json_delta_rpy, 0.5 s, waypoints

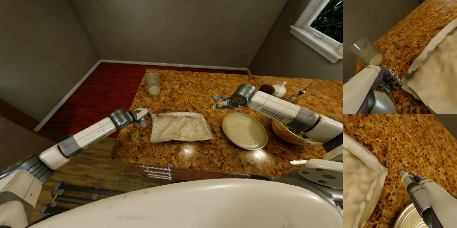R 454 -353 1047, -34 6 -94, 92 -16 -34, 29, tips 56 104 74, 26 143 97, 4 153 101, -17 145 97, -40 123 85. L 539 75 998, 6 -15 -99, -87 48 -13, 58, tips 15 -11 125, 21 -83 125, 4 -85 125, -12 -83 121, -27 -88 109. Base. Head -9 53. Camera 123 -12 1598, 59 -10 -80, -16 -99 0

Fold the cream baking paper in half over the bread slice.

{"right": {"position": {"x": 0.3, "y": -0.1, "z": 0.1}, "thumb": {"thumb_x": 0.0, "thumb_y": 0.3, "thumb_z": 0.2}, "index": {"index_x": -0.1, "index_y": 0.0, "index_z": 0.0}, "middle": {"middle_x": 0.1, "middle_y": 0.0, "middle_z": -0.1}, "ring": {"ring_x": -0.3, "ring_y": -0.2, "ring_z": -0.1}}, "left": {"position": {"x": 29.5, "y": -30.2, "z": -2.5}, "rotation": {"roll": -14.5, "pitch": -8.4, "yaw": 8.9}, "grip": 0.21, "thumb": {"thumb_x": 0.0, "thumb_y": -19.5, "thumb_z": 0.1}, "index": {"index_x": 0.0, "index_y": 16.3, "index_z": 0.1}, "middle": {"middle_x": 0.0, "middle_y": 22.4, "middle_z": 0.1}, "ring": {"ring_x": 0.0, "ring_y": 16.4, "ring_z": 0.1}, "little": {"little_x": -0.2, "little_y": 22.7, "little_z": 0.1}}, "head": {"pan": -0.1, "tilt": 0.0}}
